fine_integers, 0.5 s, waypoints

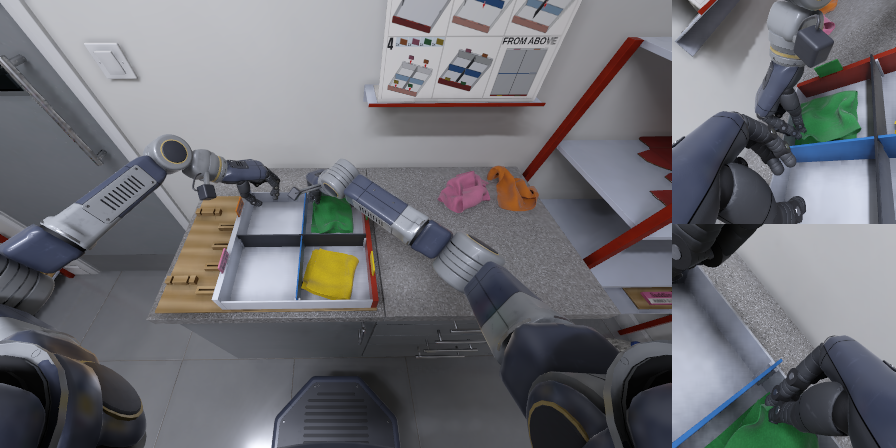R 643 62 74, 12 6 -99, 90 41 13, 0, tips 14 40 126, 23 48 125, 9 51 127, -10 43 56, -22 42 51. L 567 187 158, 9 -15 -98, -52 84 -18, 28, tips 15 -25 124, 24 -68 125, 6 -69 125, -10 -41 66, -21 -39 59. Base. Head 0 52. Camera 110 1 634, 61 0 -79, 0 -100 0
64324,6237,7436,16618,25787,1712,0,1375,4050,12599,2337,4776,12489,862,5061,12723,-996,4301,5600,-2162,4171,5098,56654,18681,15846,-8427,29700,-2668,2840,1514,-2501,12411,2368,-6822,12514,635,-6861,12520,-980,-4064,6578,-2118,-3912,5930,0,0,0,-4,9076

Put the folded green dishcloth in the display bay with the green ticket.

65214,6518,6536,16911,25183,2267,12,1716,6735,11600,2054,3735,12046,495,3707,11988,-1008,4328,5579,-2123,4171,5098,56657,18693,15835,-8427,29699,-2665,2870,1529,-2497,12413,2368,-6846,12516,627,-6928,12470,-982,-4078,6554,-2084,-3924,5880,-7,-14,-1,-10,9074
